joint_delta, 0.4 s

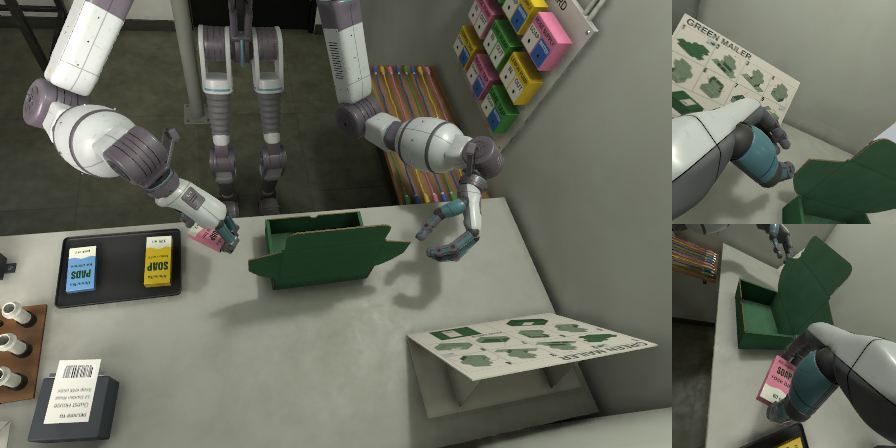R joints 50 35 -27 113 59 -84 -13, 649 -132 129, 0 -1 -100, 58 82 0, 80, tips 22 8 153, 30 108 155, 6 108 154. L joints 41 12 27 97 57 -81 23, 762 358 189, 25 -85 -47, -96 -28 -1, 24, tips 21 -36 153, 30 -80 154, 6 -80 154. Torso joints 510. Base. Camera 1132 -73 1005, -46 23 -86, 19 97 16

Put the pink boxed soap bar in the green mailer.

R554456460437582468355485t501516500i500489500m500493499 L501500500501501499501500t500499500i500500500m500500500 B500500500
